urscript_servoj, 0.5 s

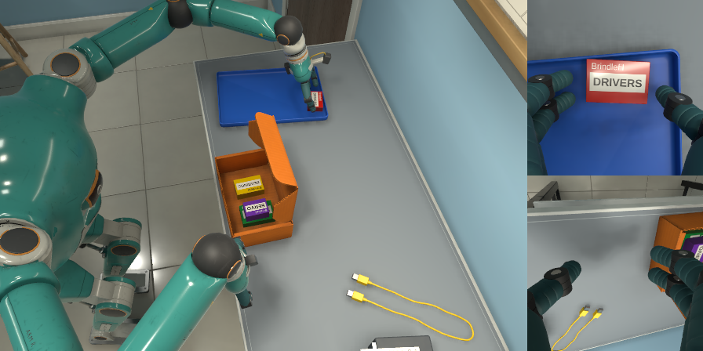R joints 102 88 -44 110 108 -91 -51, 505 -246 133, 14 26 -96, -23 95 22, 66, tips 0 -42 145, 12 41 147, -12 40 147. L joints 113 71 -73 71 -92 73 -67, 709 330 36, 35 -4 -94, -7 -100 1, 78, tips 0 48 145, 12 -47 146, -12 -47 146. Torso joints 314. Base. Camera 524 -587 991, 3 56 -83, 100 -4 1
servoj([1.7859, 1.5334, -0.7705, 1.9114, 1.8791, -1.5870, -0.8986]) # right
rq_move(123) # right
set_thumb([0.000, -0.042, 0.145]) # right
set_index([0.012, 0.041, 0.147]) # right
set_middle([-0.012, 0.040, 0.147]) # right
servoj([1.9660, 1.2447, -1.2793, 1.2433, -1.6003, 1.2666, -1.1663]) # left
rq_move(96) # left
set_thumb([0.000, 0.048, 0.145]) # left
set_index([0.012, -0.047, 0.146]) # left
set_middle([-0.012, -0.047, 0.146]) # left
set_torso([0.314])
set_base([0.000, 0.000, 0.0000])

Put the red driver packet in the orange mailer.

rq_move(121) # right
set_thumb([0.000, -0.042, 0.146]) # right
servoj([1.9475, 1.2423, -1.2814, 1.2477, -1.6063, 1.2455, -1.1614]) # left
rq_move(137) # left
set_thumb([0.000, 0.036, 0.145]) # left
set_index([0.012, -0.036, 0.146]) # left
set_middle([-0.012, -0.036, 0.146]) # left
set_base([0.000, 0.000, 0.0001])
